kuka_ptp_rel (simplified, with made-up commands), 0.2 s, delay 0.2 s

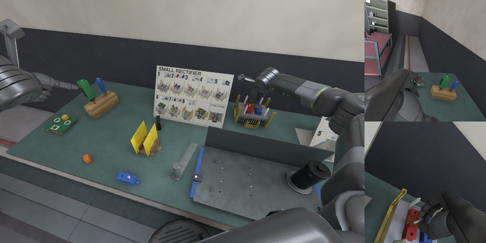R joints 79 62 -92 66 -125 56 -120, 553 -564 134, -1 -5 -100, 74 -67 2, 3, tips 15 36 124, 24 57 125, 6 52 126, -10 40 64, -22 40 58. L joints 84 53 -68 118 -144 95 -44, 541 250 381, 69 -33 -65, -42 -91 1, 53, tips 15 1 125, 15 -92 126, 6 -43 72, -10 -40 64, -21 -39 58. Torso joints 388. Base. Head -16 47. Camera 58 -17 633, 66 -19 -73, -27 -96 0

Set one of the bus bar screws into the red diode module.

R: PTP_REL {A1 -1.11, A2 -0.45, A3 -0.23, A4 -0.66, A5 -0.40, A6 -1.18, A7 0.74}
R: GRIP(0.6)
